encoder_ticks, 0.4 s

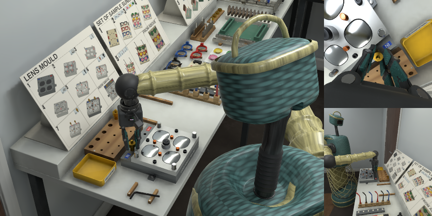R joints 93 29 87 102 -89 -87 -89, 731 4 77, -1 0 -100, 32 95 0, 23. Torso joints 586. Base. Camera -404 477 1115, 72 -37 -59, -47 -88 -1
3103,2379,3034,3210,1041,1053,1040,23,586,0,0,2048

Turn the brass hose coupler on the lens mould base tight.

3096,2379,3031,3210,1033,1059,1596,0,595,0,0,2048
